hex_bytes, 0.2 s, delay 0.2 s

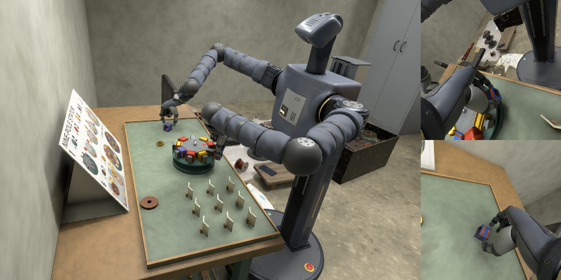R -152 573 1182, 0 100 0, -91 1 41, 27, tips 15 18 124, 15 75 126, 7 44 74, -10 41 66, -22 39 59. L 85 529 872, -1 100 2, -36 2 -93, 15, tips 15 -26 124, 15 -67 125, 6 -45 63, -10 -43 56, -22 -41 51. Base. Camera 628, 4 48 87, 100 -9 0

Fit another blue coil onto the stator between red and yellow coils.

800800800800800800B9980080080080080080080080080080080080080080080075180980A800800800FF5800800800800800800800800800800800800800800800800800800
